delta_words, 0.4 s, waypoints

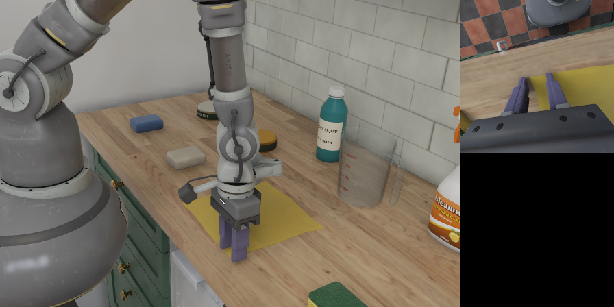R 20 575 771, -1 100 0, -49 0 87, 33. Camera 593, 1 44 90, 100 -3 0

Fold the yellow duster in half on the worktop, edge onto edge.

R left 5 down 6 away 8 tipaway 0 close 29
